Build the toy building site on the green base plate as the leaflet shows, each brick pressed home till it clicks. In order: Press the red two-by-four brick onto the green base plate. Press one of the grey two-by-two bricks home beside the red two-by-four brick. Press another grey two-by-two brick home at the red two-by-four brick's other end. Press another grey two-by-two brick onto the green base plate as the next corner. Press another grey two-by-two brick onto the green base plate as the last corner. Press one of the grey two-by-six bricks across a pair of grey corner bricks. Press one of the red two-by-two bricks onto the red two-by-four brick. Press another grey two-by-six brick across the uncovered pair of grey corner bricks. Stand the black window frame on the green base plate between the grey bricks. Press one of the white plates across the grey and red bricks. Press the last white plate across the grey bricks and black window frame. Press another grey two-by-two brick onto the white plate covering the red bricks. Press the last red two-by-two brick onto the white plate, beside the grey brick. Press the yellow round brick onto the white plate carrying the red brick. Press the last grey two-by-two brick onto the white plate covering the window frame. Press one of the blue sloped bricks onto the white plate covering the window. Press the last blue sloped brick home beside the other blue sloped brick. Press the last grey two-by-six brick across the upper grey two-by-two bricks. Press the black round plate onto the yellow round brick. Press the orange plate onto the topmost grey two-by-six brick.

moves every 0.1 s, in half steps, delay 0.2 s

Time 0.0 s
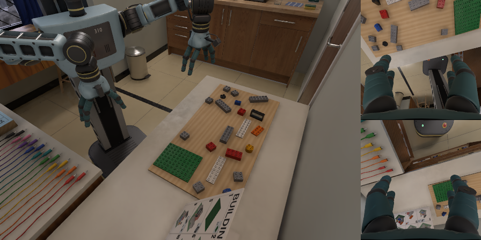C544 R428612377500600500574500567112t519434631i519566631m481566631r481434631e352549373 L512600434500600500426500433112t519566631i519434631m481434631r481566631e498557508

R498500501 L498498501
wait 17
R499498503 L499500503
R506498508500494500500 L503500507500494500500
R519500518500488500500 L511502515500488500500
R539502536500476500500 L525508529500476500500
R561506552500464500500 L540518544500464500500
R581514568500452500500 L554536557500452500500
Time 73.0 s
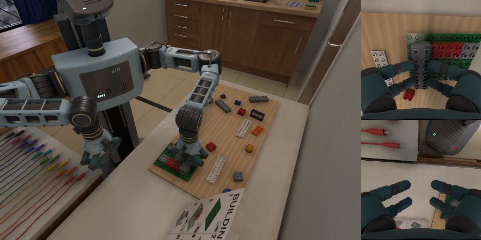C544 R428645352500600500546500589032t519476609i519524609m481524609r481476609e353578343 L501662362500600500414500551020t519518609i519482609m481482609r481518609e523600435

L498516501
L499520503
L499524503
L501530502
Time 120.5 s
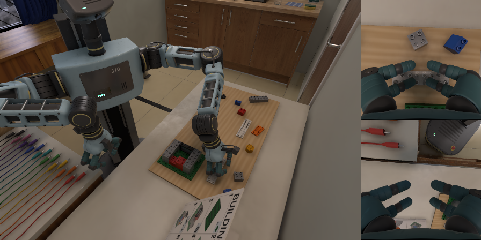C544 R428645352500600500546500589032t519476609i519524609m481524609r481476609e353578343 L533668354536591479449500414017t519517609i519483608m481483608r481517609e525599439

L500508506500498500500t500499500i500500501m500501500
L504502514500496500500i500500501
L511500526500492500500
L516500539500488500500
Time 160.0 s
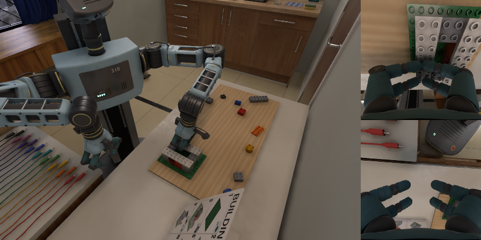C544 R428645352500600500546500589032t519476609i519524609m481524609r481476609e353578343 L495659381486599508447499415002t518510610i519492609m481490609r481510609e528600448

L499484503t500520499i500476501
L499480503t500510497i500493495
L499480503t500498497i500504494
L498484501t500497497i500506495
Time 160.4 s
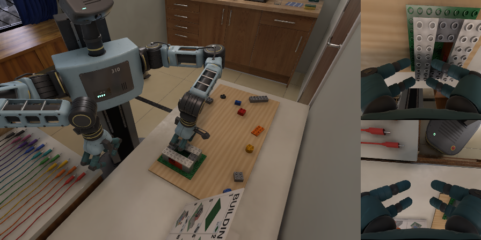C544 R428645352500600500546500589032t519476609i519524609m481524609r481476609e353578343 L495657381485599509447500415044t519528612i519469615m481478609r481521609e528600448

L498488501i500504497
hold
Lt500499500
hold
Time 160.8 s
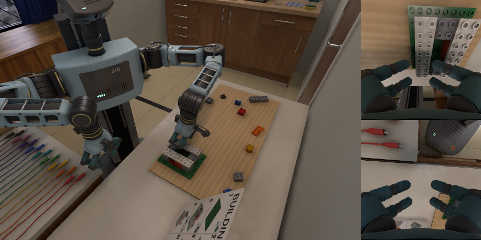C544 R428645352500600500546500589032t519476609i519524609m481524609r481476609e353578343 L495655381485598509447500415034t519525609i519475610m481476609r481524609e528599448

hold
L501502502t500494500i500505500m500506500r500494500
L501504502t500488500i500511500m500512500r500488500
L500508504500502500500t500488500i500512500m500512500r500488500
L500510504t500499499i500502499m500501499r500499499
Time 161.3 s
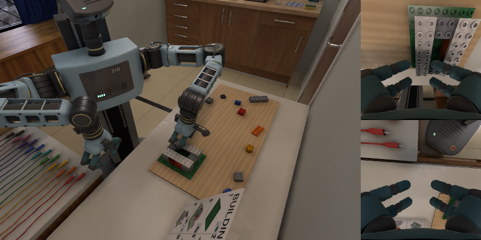C544 R428645352500600500546500589032t519476609i519524609m481524609r481476609e353578343 L495655381485598509447500415028t519521609i519478610m481478609r481522609e528599449

L498512505500504500500t500497498i500506497m500505497r500495497
L500512504t500498499i500502498m500502499r500498499
L500512504t500494498i500507497m500507497r500493497
L500510504500502500500t500494497i500508495m500508496r500492496
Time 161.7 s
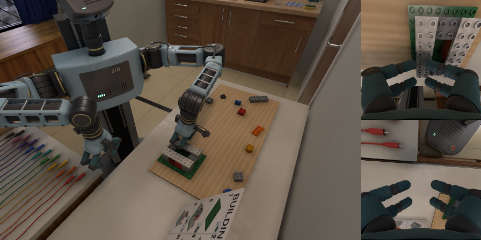C544 R428645352500600500546500589032t519476609i519524609m481524609r481476609e353578343 L495657382485598509446500416012t519514608i519486608m481486608r481514608e528600449

L499510503t500499502i500502502m500502502r500499502
L499512503t500500501i500500501m500500501r500500501
L498512501t500502503i500498504m500497504r500503504
L498514501m500498502
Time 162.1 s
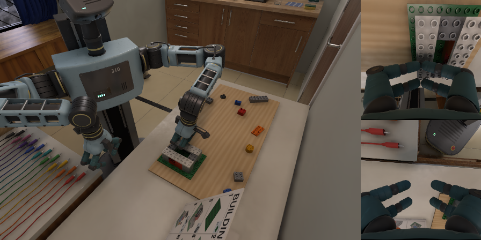C544 R428645352500600500546500589032t519476609i519524609m481524609r481476609e353578343 L495658382485598509445500417001t519509608i519492606m481492607r481508607e528600449

L498514501
L499514503
L499518503
L499522503i500499501
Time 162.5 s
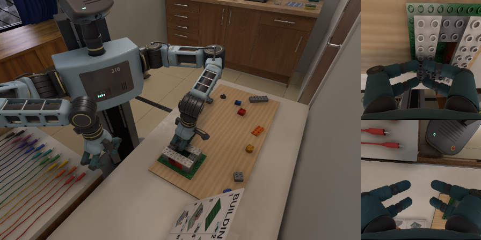C544 R428645352500600500546500589032t519476609i519524609m481524609r481476609e353578343 L495660382485598509445500417003t519510609i519490609m481490609r481510609e528601449

L499526503
L499530503
Lt499503504i500498504
hold
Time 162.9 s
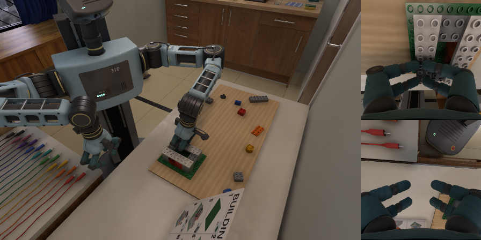C544 R427645352500600500546500589032t519476609i519524609m481524609r481476609e353578343 L495661382486599508445499417002t519509606i519491606m481490609r481510609e528601449

L499520503t499504506i500498506
L499512503t500505507i500497507
L498506501t501506507i500496508
L498502501t501507507
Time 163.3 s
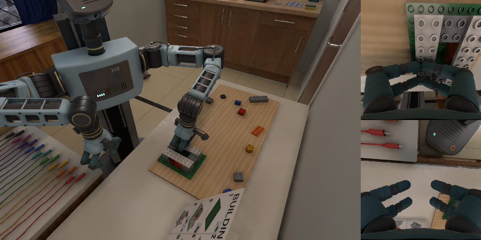C544 R428645352500600500546500589032t519476609i519524609m481524609r481476609e353578343 L495661382487599508445499416000t517508606i519492605m481490609r481510608e529601449

R500498500 L498498501t501507507i500495508
L498494501t501507507i500494508
L498490501t500508507i500493507
L497484499t500512505i500487506m500495500r500505500
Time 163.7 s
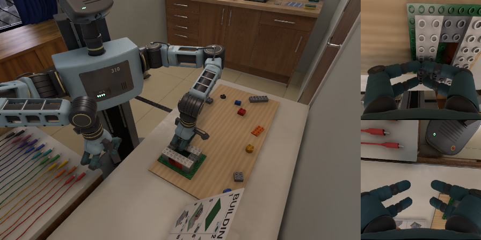C544 R428645352500600500546500589032t519476609i519524609m481524609r481476609e353578343 L495660382486599509445500416000t518508608i519492608m481490609r481510609e529601449

L496482500t500522502i500476503m500486500r500514500
L496480500t500524500i500486498
L496480502t500520498i500494496
L498480501t500501497i500501496
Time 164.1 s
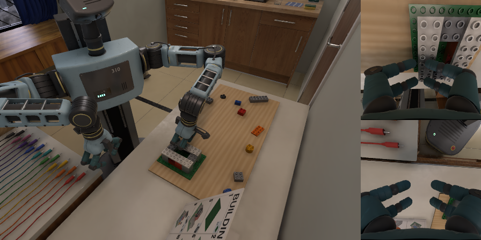C544 R428645352500600500546500589032t519476609i519524609m481524609r481476609e353578343 L495658382485599509445499417030t519523613i519477614m481482609r481518610e528600449

L498484501t500497497i500502497
L500488500t500497498
hold
hold
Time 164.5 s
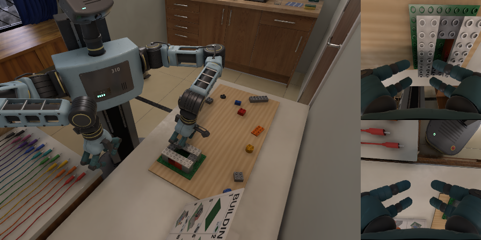C544 R428645352500600500546500589032t519476609i519524609m481524609r481476609e353578343 L495656382485598509445500417034t519526610i519475610m481476609r481524610e528600449

L499498503
hold
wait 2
L498500501t500494500i500506500m500506500r500495500
L498502501t500488500i500512500m500512500r500489500
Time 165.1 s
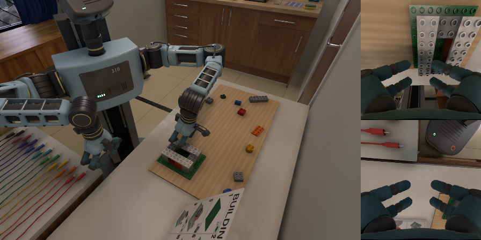C544 R428645352500600500546500589032t519476609i519524609m481524609r481476609e353578343 L495655382485598509445500417033t519524609i519476609m481476609r481524610e528599449

L498506501t500488500i500512500m500512500r500488500
L498510501t500499499i500502499m500502499r500498499
L497512499t500497497i500505497m500505497r500494496
L496512500t500498499i500502499m500502499r500498499
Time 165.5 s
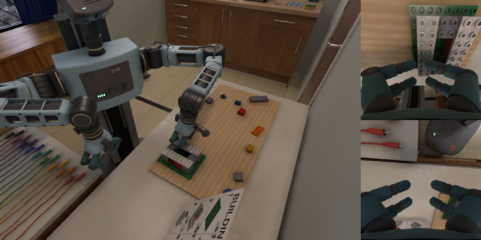C544 R428645352500600500546500589032t519476609i519524609m481524609r481476609e353578343 L495656382485598510445500417012t519514609i519486609m481486609r481515609e528600449

L496512500t500494498i500506497m500506497r500493497
Lt500494498i500508496m500508496r500492496
L498510501t500499502i500502502m500502502r500498502
L498512501t500500501i500501501m500501501r500499501
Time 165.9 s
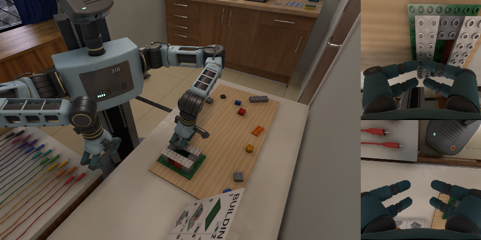C544 R428645352500600500546500589032t519476609i519524609m481524609r481476609e353578343 L494658382485598510445500417003t519510607i519490606m481490606r481510606e528600448

L498514501t500502502i500498503m500498503r500502503
L498514501i500498502m500498502
L499514503
L499514503r500501501
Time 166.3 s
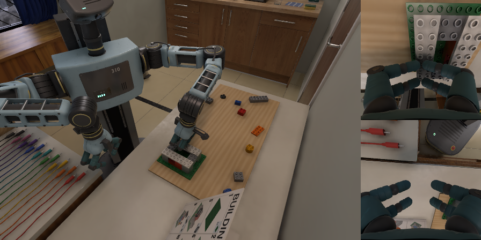C544 R428645352500600500546500589032t519476609i519524609m481524609r481476609e353578343 L494660381485598510445500417004t519510609i519491608m481491608r481509608e528601448

L499516503e499498498
L499520503t500501502
L499524503
L499528503t500502504
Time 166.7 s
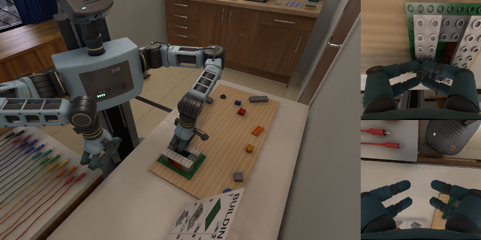C544 R428645352500600500546500589032t519476609i519524609m481524609r481476609e353578343 L494661381486599509445499417002t519509607i519491607m481490609r481510609e528601448

Lt499503505i500499504
Lt499504506i500498505
L499520503t500505507
L498512501t502506507i500497507
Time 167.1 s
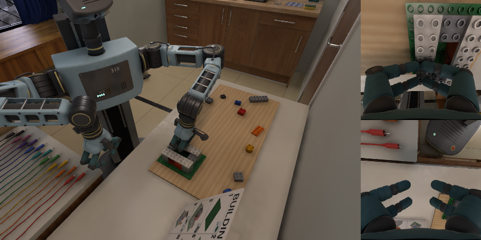C544 R427645352500600500546500589032t519476609i519524609m481524609r481476609e353578343 L494661382487599508445499416000t517507606i519491605m481490609r481510609e528601449

L496508502t502507507i500496507
L498502501t502508508i500496508
L498498501t502508508i500495508
L498494501t500509507
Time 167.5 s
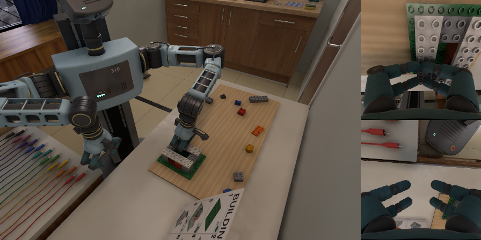C544 R428645352500600500546500589032t519476609i519524609m481524609r481476609e353578343 L495661381486599508445499416000t519508607i519492607m481490609r481510609e528601449

L498492501t499509506i500494506
L496488502t500514505i500489504m500495500r500505500
L496484500t500523502i500478502m500486500r500514500
L496480500t500524500i500485498
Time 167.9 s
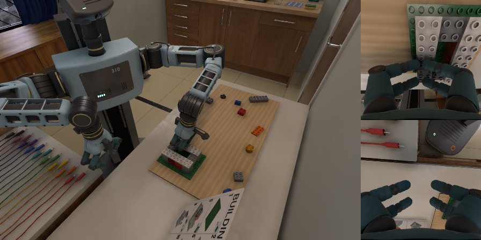C544 R428645352500600500546500589032t519476609i519524609m481524609r481476609e353578343 L495659382486599509445499417010t519513611i519487613m481489609r481511609e528600449

L496480502t500519498i500493496
L499480503t500499497i500501496
L499484503t500497497
L501488502t500497498
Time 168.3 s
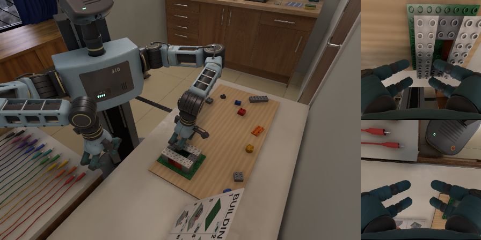C544 R428645352500600500546500589032t519476609i519524609m481524609r481476609e353578343 L494656381485598509445500417037t519527611i519474611m481476609r481523609e528599448

hold
hold
L498498501
hold
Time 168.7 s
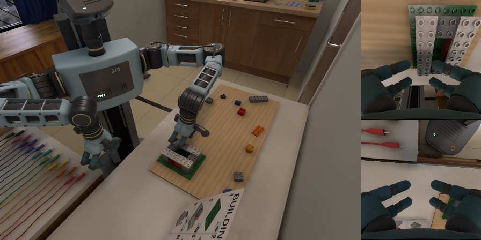C544 R428645352500600500546500589032t519476609i519524609m481524609r481476609e353578343 L495655381485598509445500417033t519524609i519476609m481476609r481524609e528599448

hold
L511500495498508496500
L531500485495518493500
L563500465491538489500
L595500447487556484500
L623498431479572481500
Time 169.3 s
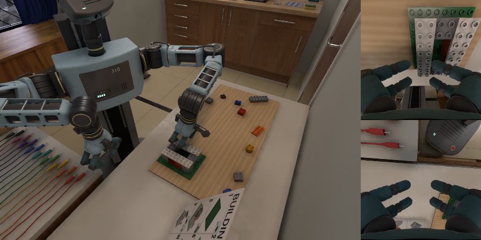C544 R428645352500600500546500589032t519476609i519524609m481524609r481476609e353578343 L497655380487599509441500419033t519524609i519476609m481476609r481524609e528599448

L644498420474584479500
L657500414467590479500
L662506415466594482500e493512479
L659526418465590484500e492520475
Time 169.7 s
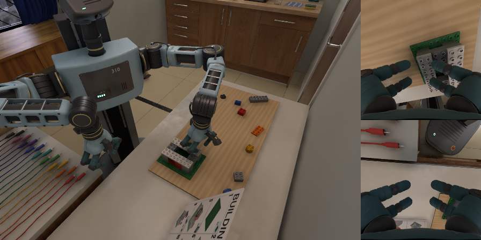C544 R428645352500600500546500589032t519476609i519524609m481524609r481476609e353578343 L515655369497600502416499446033t519524609i519476609m481476609r481524609e527600444

L648544425467584488500
L620554441472568490500
L588550457478550494500
L553536476485530495500
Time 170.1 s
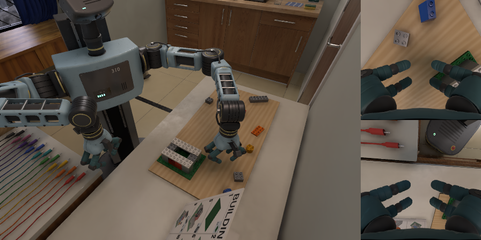C544 R428645352500600500546500589032t519476609i519524609m481524609r481476609e353578343 L538659356500599486401498489033t519524609i519476609m481476609r481524609e525603439

hold
hold
hold
hold
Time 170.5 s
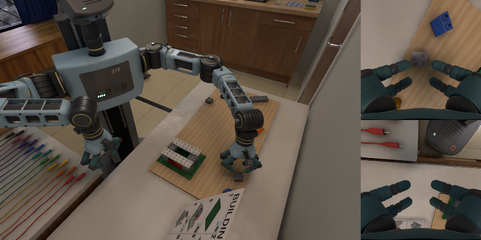C544 R428645352500600500546500589032t519476609i519524609m481524609r481476609e353578343 L546665352498598478400499506033t519524609i519476609m481476609r481524609e524606437

hold
L498506501
L498516501500498500500
L498524501
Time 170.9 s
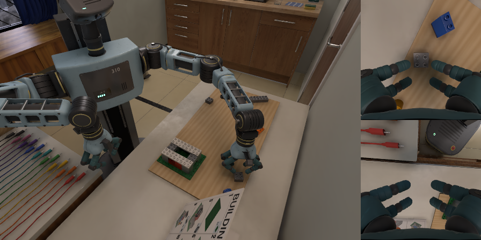C544 R428645352500600500546500589032t519476609i519524609m481524609r481476609e353578343 L547665352499597478400500506033t519524609i519476609m481476609r481524609e524607437

L498530501t500495500i500505500m500505500r500495500
L498526501
L496522502t500495500i500505500m500505500r500495500
L496514502t500495500i500505500m500505500r500495500
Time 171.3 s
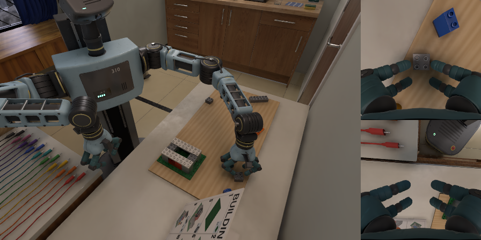C544 R428645352500600500546500589032t519476609i519524609m481524609r481476609e353578343 L547669352499598478400500505026t519521609i519479609m481479609r481521609e524608437

L497508503t500495500i500505500m500505500r500495500
L499504503t500495500i500505500m500505500r500495500
Lt500500499i500501499m500505500r500495500
L501506502500500500500t500500499i500501499m500505500r500495500
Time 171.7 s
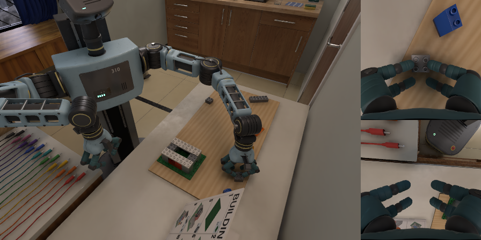C544 R428645352500600500546500589032t519476609i519524609m481524609r481476609e353578343 L546670352499597477400500505020t519517610i519481610m481484609r481516609e524609437

Lt500498499i500502499m500501500r500499500
L499504503t500495498i500505497m500503497r500497497
Lt500493496i500509495m500506495r500494495
L499500503t500491495i500512493m500508493r500492493
L499494503m500506495r500494495
